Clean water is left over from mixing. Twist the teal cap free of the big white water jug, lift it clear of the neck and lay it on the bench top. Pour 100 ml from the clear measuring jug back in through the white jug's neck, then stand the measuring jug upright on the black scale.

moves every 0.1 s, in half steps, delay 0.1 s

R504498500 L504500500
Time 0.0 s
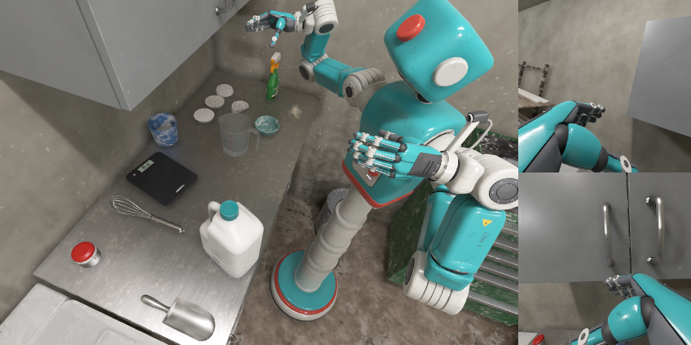C552 R509577415435542437425473560063t510492581i514569582m503570583r492570580l481569568e555615449 L547566321439522576578534553064t510508581i514431582m503430583r492430580l481431568e585614285

hold
Re490506494
hold
R496508498496500496500e490510492 L498506496504496498500
R482528499487498485500 L482526493510490494500
R464548498479498473500 L464550490515482487500
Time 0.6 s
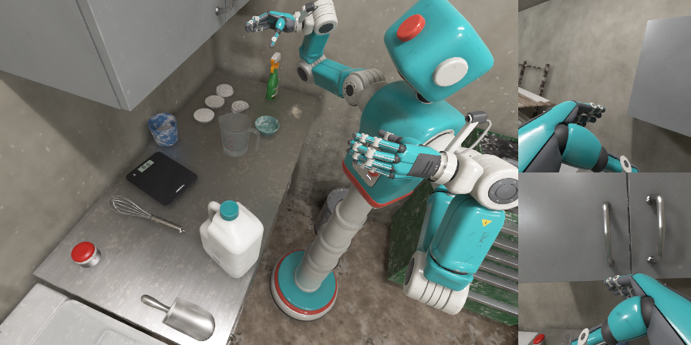C552 R507579415436542436424477561063t510492581i514569582m503570583r492570580l481569568e553617447 L546567320437521575577532555064t510508581i514431582m503430583r492430580l481431568e586616285

R450568494470496461500 L451572486523474483500
R443580486466494455500 L447584484525468481500
R445584476468492453500 L449590488521468479500
R450582462472490455500 L458594492517470479500
R458576448478486459500 L466598496515468479500
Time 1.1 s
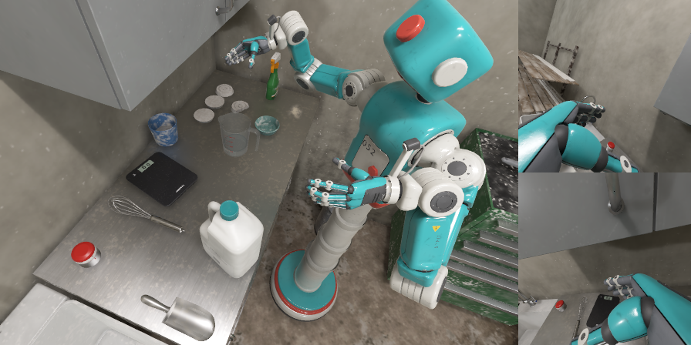C552 R493599411457543421421524556063t510492581i514569582m503570583r492570580l481569568e552620446 L531588317423520561563507577064t510508581i514431582m503430583r492430580l481431568e588631292

R467566439484484463500 L474596499511470481500
R479554437491484468500 L484586503507474484500
R485544437495486472500e474448499 L490576504503478486500
R489542434497486474500e459474478 L494578508501478486500
R493542424499484472500 L499590514499476484500
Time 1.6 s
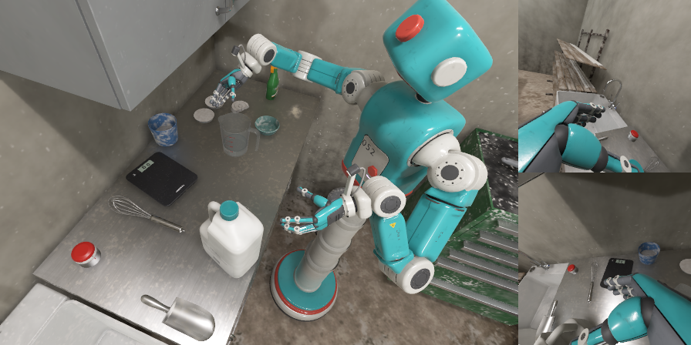C552 R485615394483543412427555541063t510492581i514569582m503570583r492570580l481569568e545611444 L525613317414529543542491590064t510508581i514431582m503430583r492430580l481431568e593643303

R500538406503478472500 L505600522497476484500
R505532394509474474500 L511602528495476484500
R511524391515474477500 L520598535491478484500e534526549
R519514391519474479500 L528592543489480486500e532520547
R525506395527474485500 L528586547487482489500e530518547
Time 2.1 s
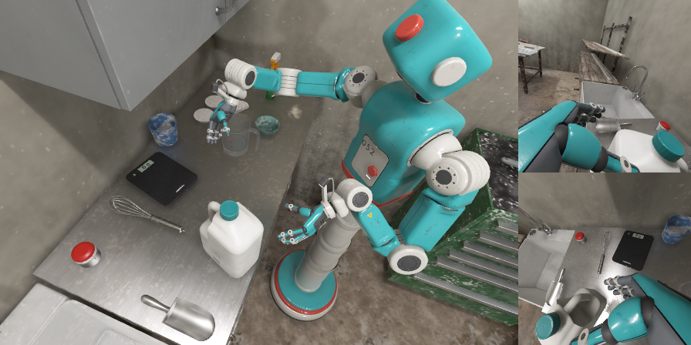C552 R486624368513550415435569531063t510492581i514569582m503570583r492570580l481569568e529617421 L527640325412543522520491598064t510508581i514431582m503430583r492430580l481431568e603652316

R530502401536476490500 L522584547486486491500e522514545
R528500411542480500500 L503578534488490495500e505508534
R523500423550486510500 L476568509492496496500
R515500439555490518500 L464556492496498498500
R512502453555494524500 L467540487
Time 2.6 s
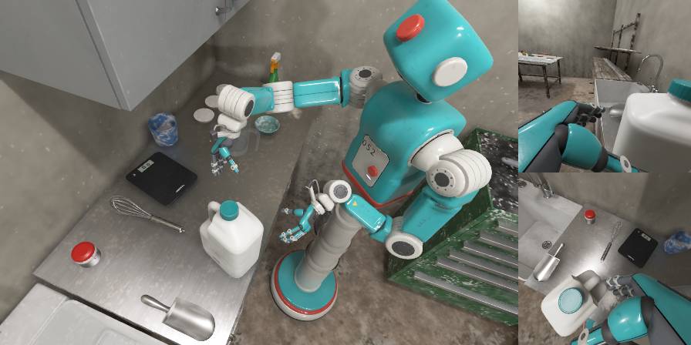C552 R492626345527579444430556545063t510492581i514569582m503570583r492570580l481569568e524608394 L526661332414550509511500599064t510508581i514431582m503430583r492430580l481431568e604654324

R510504462553496528500e513458425 L480522491
R511504468551496528500e519456427 L494508494
R509514474547498526500e527472431 L502500498
R509530478543498522500e533492432
R507538484531498517500e528502445
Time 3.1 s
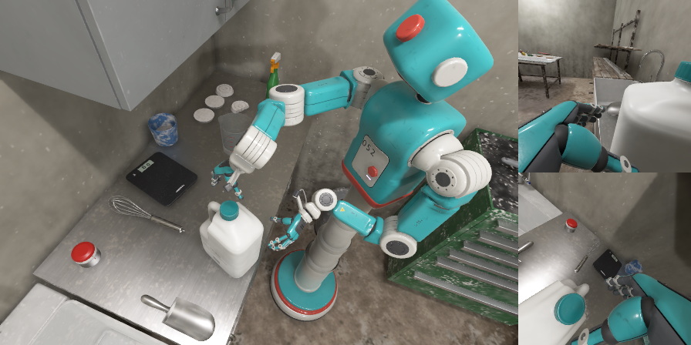C552 R493629336506599489420512559063t510492581i514569582m503570583r492570580l481569568e529600375 L522666330414550509510500599064t510508581i514431582m503430583r492430580l481431568e602653324

R504540494514498509500e515510469
R502530502504500504500
hold
R504502504
hold
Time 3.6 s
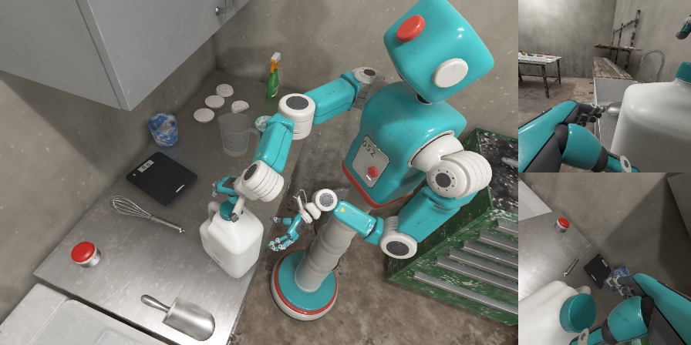C552 R493637334500600500419500559063t510492581i514569582m503570583r492570580l481569568e531601372 L522666330414550509510500599064t510508581i514431582m503430583r492430580l481431568e602654324

hold
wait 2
R506498506 L504498504
R508498508
hold
hold
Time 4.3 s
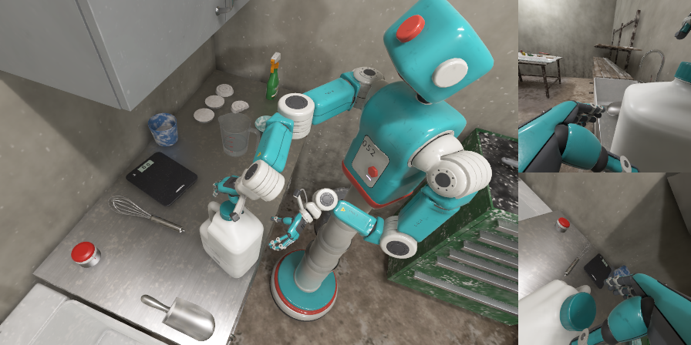C552 R494637335500600500419500559063t510492581i514569582m503570583r492570580l481569568e531602373 L522666331414550509510500599064t510508581i514431582m503430583r492430580l481431568e602654324

hold
R504522506500510500500 L486494497
R504544508500520500500 L470490491
R502548506500516500500 L468492491
R502538504 L476492493
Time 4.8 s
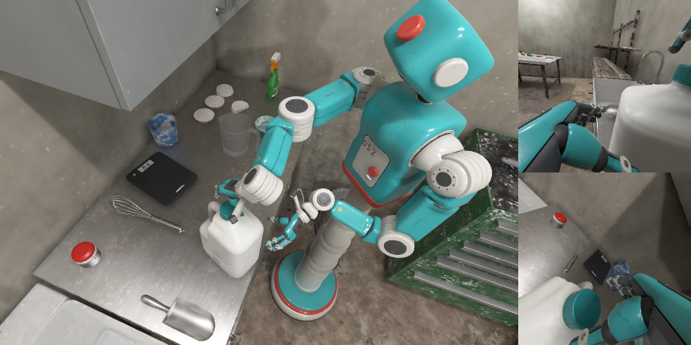C552 R494643335500600500425500566063t510492581i514569582m503570583r492570580l481569568e533605370 L518665329414550509510500599064t510508581i514431582m503430583r492430580l481431568e597653324

R506522504 L488494497
hold
hold
hold
hold
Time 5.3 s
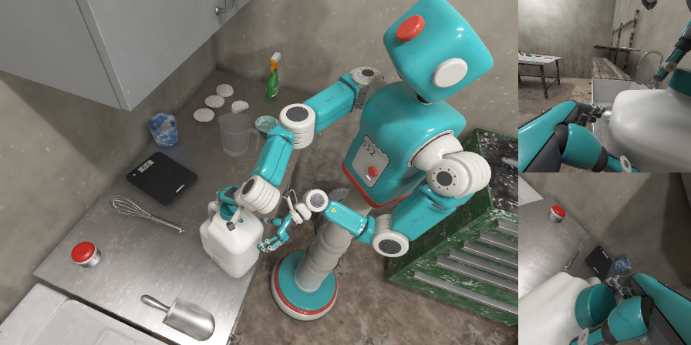C552 R494647335500600500425500566063t510492581i514569582m503570583r492570580l481569568e533607370 L515664328414550509510500599064t510508581i514431582m503430583r492430580l481431568e596653324

hold
Rt500505501i500495501m500495500r500495500l500496502
hold
Rt500506500i500494500m500495500r500495500
Rt500505500i500496500m500495500r500495500
Rt500504500i500496500m500495500r500495500l500496502
Rt500505500i500496500m500495500r500495500l500488503
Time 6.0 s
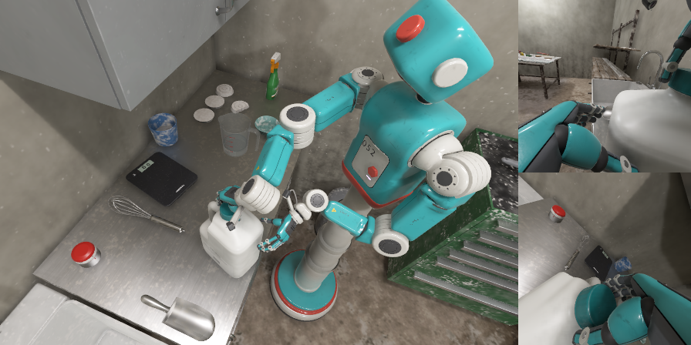C552 R494647335500600500425500566054t510499582i514562583m503564583r492564580l481565570e533607370 L515664328414550509510500599064t510508581i514431582m503430583r492430580l481431568e596653324

Rt500505500i500496500m500495500r500495500l500491502
Rt500505500i500496500m500495500r500495500l501496501
Rt500499500i500496500m500495500r500495500l500496500
Ri500501500m500495500r500495500
Rt501518499i500493500l500499500
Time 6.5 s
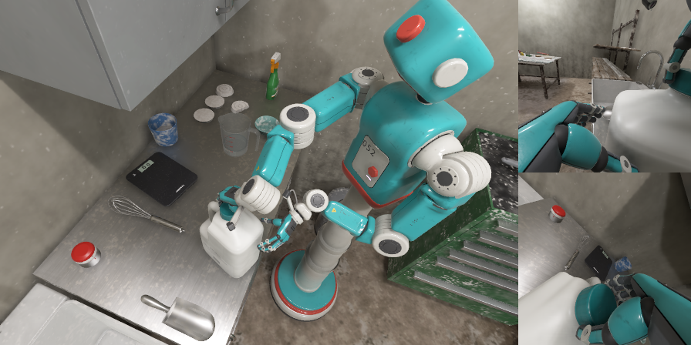C552 R494647335500600500425500566045t510502582i514557583m503556583r492555580l482553573e533607370 L515664328414550509510500599064t510508581i514431582m503430583r492430580l481431568e596653324

R504498504t503537491i500483498m500493499
Rt505547480i499476495m500489497
Rt505544480i499476494m500487496
Rt506543479i499473493m501484496r500498500l500498500
Rm501483496r500497500
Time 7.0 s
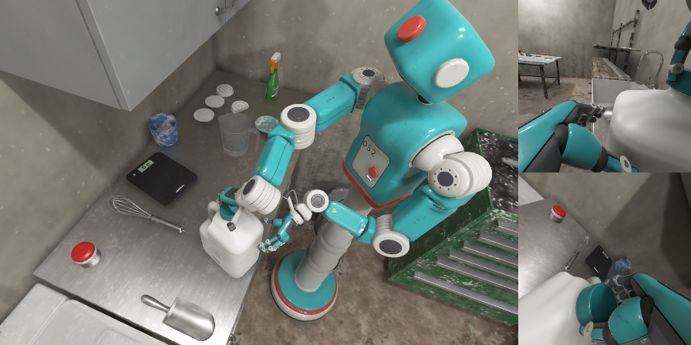C552 R494647335500600500425500566039t509507582i514557583m502557583r492552580l482553573e533607370 L515664328414550509510500599064t510508581i514431582m503430583r492430580l481431568e596653324

Rr500493499
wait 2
R502500506 L500498502
L498500502
R502500504500496500500 L498500502
R502500504500488500500 L498498500
R502500506500480500500
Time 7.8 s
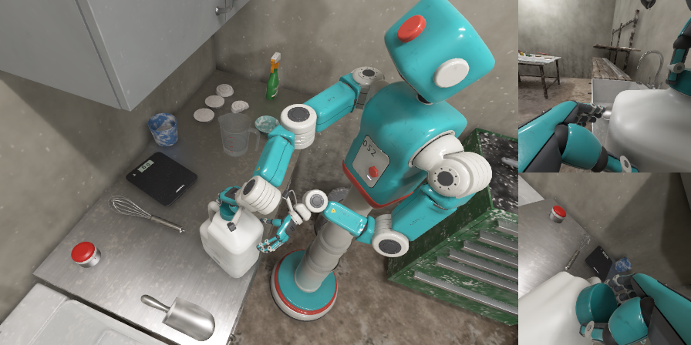C552 R494647335500600500424500564040t509507582i514557583m502556583r491550580l482552573e533607371 L515664328414550509510500599064t510508581i514431582m503430583r492430580l481431568e595652324

R502500504500474500500 L500500502
R502500504500470500500
R502500502500464500500t503543479i500472492m502485496r501499500
R502500500500460500500r501502500
R500500500500456500500t497543479r501504501
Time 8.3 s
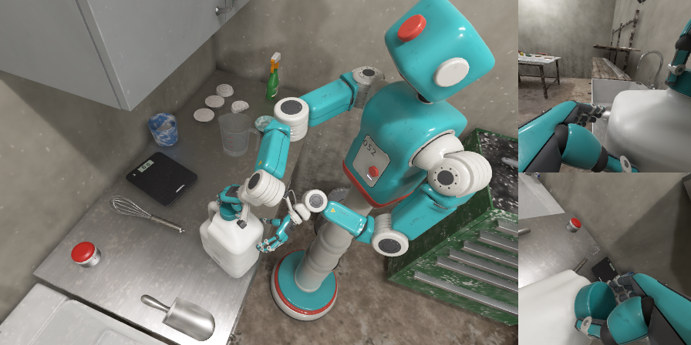C552 R494647335500600500409500542038t518507582i512557583m501555583r491548580l482552573e528608379 L514664328414550509510500599064t510508581i514431582m503430583r492430580l481431568e595652324

R502500498500454500500t495542480r500501500
R504498496500456500500t493541480r500494499e487492533
R506498494500468500500t491541480
Rt489540480i504469492r500497499
Rm504485496r500503500
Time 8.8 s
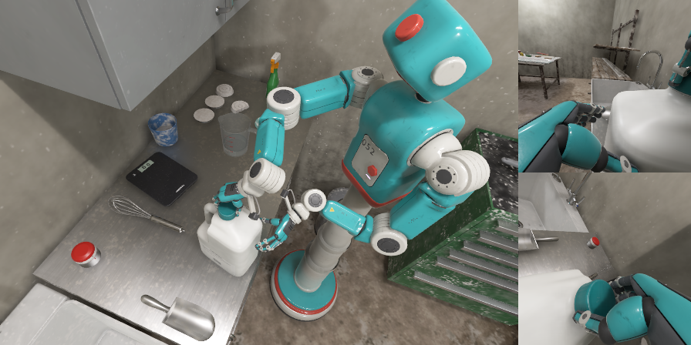C552 R494647336500600501401500512037t521510581i510558582m500554583r491548580l482552573e526607385 L514664329414550509510500599064t510508581i514431582m503430583r492430580l481431568e595653324

hold
Ri499469492m503485496r500501500
Rm502485496r501495499 Lt500498501
L508496500t500497501
Rt490539480i497469492r500498500 Lt500496502
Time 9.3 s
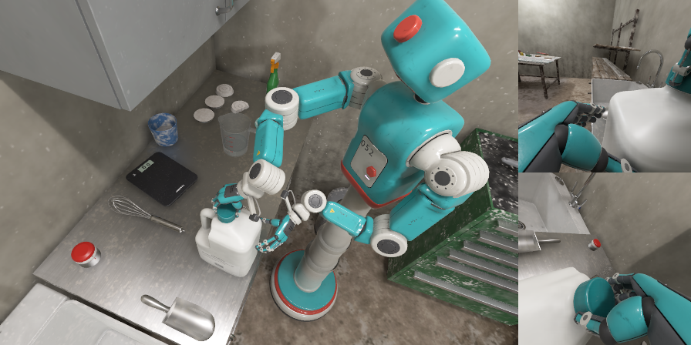C552 R493647335500600501401500512038t519510582i517559583m504556583r492547579l482552573e526607385 L514664328414550509510500600064t509511580i514431582m503430583r492430580l481431568e596653324

Rr500503501 L506498502t501496502
L504498502t501495502
Rr500501500 Lt502495502
Rt493540481r500498500 Lt502494502
R500500506500502500500
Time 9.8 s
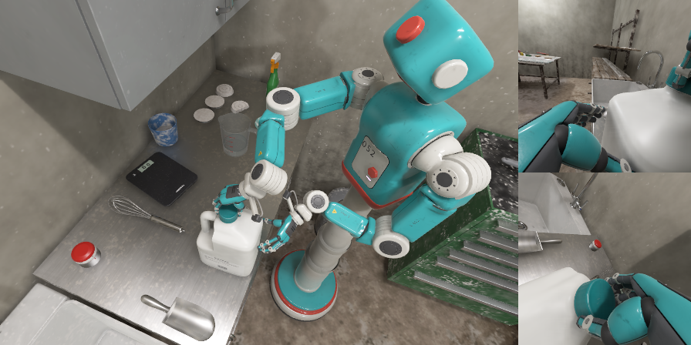C552 R494647334500600500401500511039t515509582i517559583m504557583r492549580l482552573e526607385 L515664328414550509510500599064t509510580i514431582m503430583r492430580l481431568e596653324

R500500508500508500500 Lt503493502
R502500508500518498500t494541480i496471493r500501500 Lt503493502
R500500508500528498500 Lt503492503
R500502508500536500500
R500502510500542500500t498541481r501495499 Lt504491503
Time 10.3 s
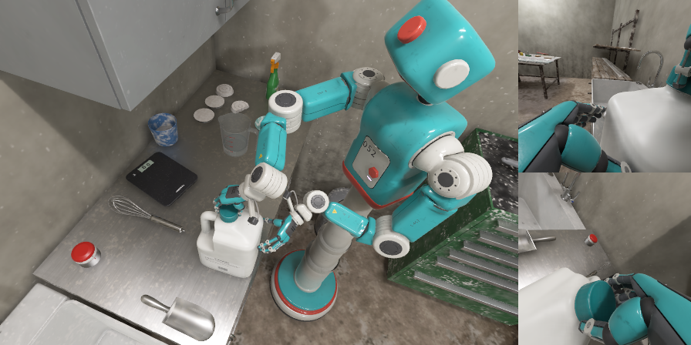C552 R494647334500600500404500528039t508508582i516557583m505557583r492550580l482552573e527607380 L515664328414550509510500599064t508511580i514431582m503430583r492430580l481431568e596653324

R500502510500544500500t502541481i498473493r501492498 Lt504490503
R498502510500544500500 Lt505489503
R500502510500542498500t509541482i496476494m498484496
R500502508500538498500t513541482 Lt506490503
R502502508500530498500t516541482 Lt506490503
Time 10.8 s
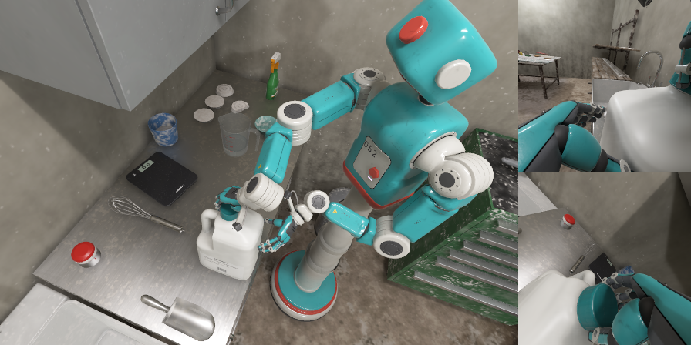C552 R494647334499600500421500562037t497508580i519554583m507557583r492551580l482552573e533607370 L516664328414550509511500599064t508507581i514431582m503430583r492430580l481431568e596653324

R504502510500524498500t518541482 Lt507493502
R504502510500516498500t520541481
Lt508499501
Rt520542480i495476494m496484496 Lt508502500
Lt500505499
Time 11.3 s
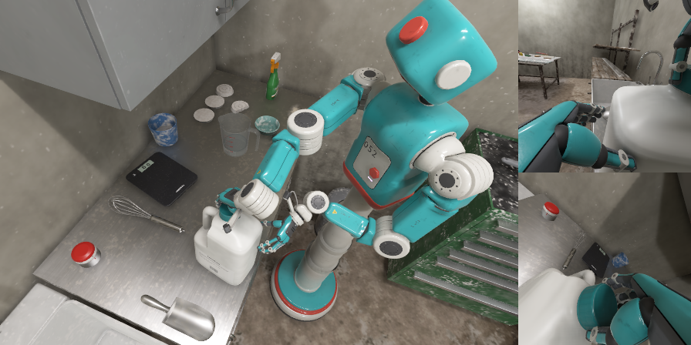C552 R493647334499600500431499572039t505506581i518555583m506556582r492549580l482552573e536607366 L515664328414550509510500599060t514501583i514431582m503430583r492430580l481431568e595653324

Rt513544478i495474493r500499500 Lt496506498
R509502512t504528493i496485498m500492499r500501500 Lt495505498
Rt494502500i501497500m501500500 Lt497504499
Rt490497500i503500500m501503500r500503500l500502500
Rt490496500i502502500m501505500r500505500l500503500
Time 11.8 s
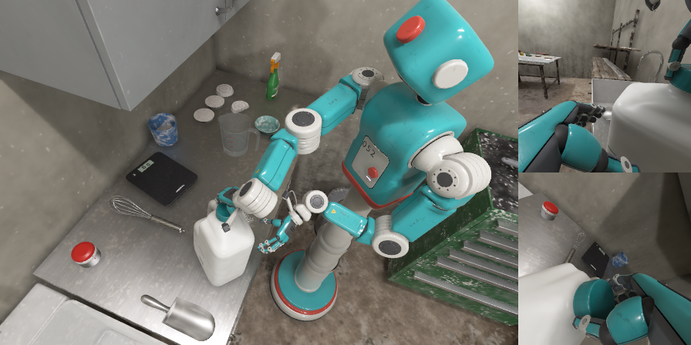C552 R493647334500600500431500573041t517505582i517557583m504555583r492548580l482552573e536607366 L515664328414550509510500599064t510507581i514431582m503430583r492430580l481431568e596653324

Rt494489498i500507500m501510500r500513500l500509499
Rt499485498i498511500m500513500r500518501l500514496
Rt501489499i497508500m499510500l500512495
Rt501496500i497505499m498505500r500508500
Rr500505499
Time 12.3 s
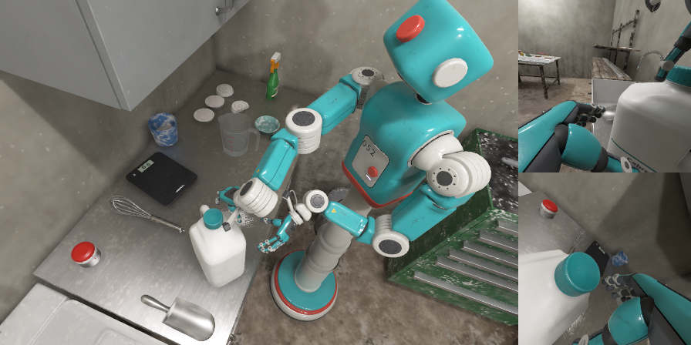C552 R494647335500600500431500573063t509490580i516568583m504569583r492567581l482566569e536607366 L515664328414550509510500599064t510508581i514431582m503430583r492430580l481431568e596653324

Ri499501500
Rr500502500
Rt500501500
hold
hold
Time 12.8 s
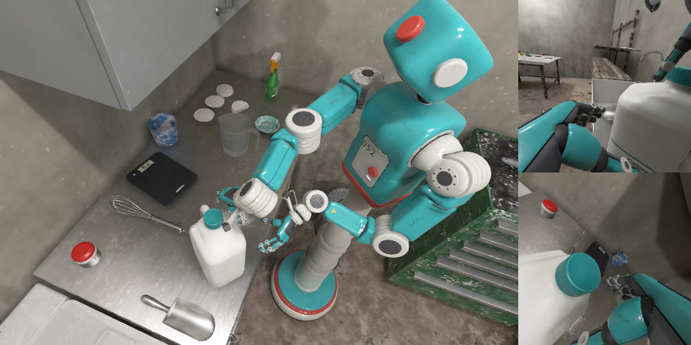C552 R494647335500600500431500573063t510492581i514570582m503569583r492570580l482567569e536607366 L515664328414550509510500599064t510508581i514431582m503430583r492430580l481431568e596653324

hold
hold
hold
R506498508
hold
